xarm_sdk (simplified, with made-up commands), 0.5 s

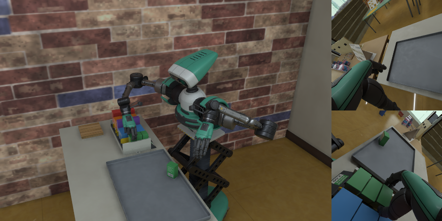R 416 -131 928, 1 -4 -100, 14 99 -4, 50, tips 14 14 124, 23 79 126, 6 78 125, -10 43 56, -22 42 51. L 299 402 1086, -1 1 -100, -87 -50 0, 96, tips 15 12 123, 21 -106 124, 4 -106 125, -13 -107 122, -28 -104 102. Base. Camera 1098 1378 1914, -47 -76 -44, -85 53 0
right.set_servo_cartesian([415.9, -131.3, 928.3, -177.7, 0.8, 172.0])
right.set_gripper_position(441)
right.move_thumb(14.3, 13.5, 124.3)
right.move_index(23.3, 78.5, 125.5)
right.move_middle(6.1, 78.2, 125.3)
right.move_ring(-10.3, 42.8, 56.2)
right.move_little(-21.9, 41.6, 51.4)
left.set_servo_cartesian([299.3, 402.2, 1085.7, 180.0, 0.9, -60.0])
left.set_gripper_position(850)
left.move_thumb(15.0, 12.0, 123.1)
left.move_index(21.1, -105.7, 124.2)
left.move_middle(4.0, -106.2, 125.3)
left.move_ring(-12.5, -106.9, 121.5)
left.move_little(-28.1, -104.4, 102.2)
base.move(0.0, 0.0, 0.0)

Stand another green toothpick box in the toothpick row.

right.set_servo_cartesian([413.2, -122.7, 958.4, -177.7, 0.8, 173.0])
right.set_gripper_position(459)
right.move_thumb(14.4, 11.9, 124.4)
right.move_index(23.3, 78.6, 125.5)
right.move_ring(-10.4, 42.4, 58.1)
right.move_little(-21.7, 41.1, 52.9)
left.set_servo_cartesian([299.4, 402.0, 1085.8, 180.0, 0.9, -60.0])
base.move(0.0, 0.1, 0.0)
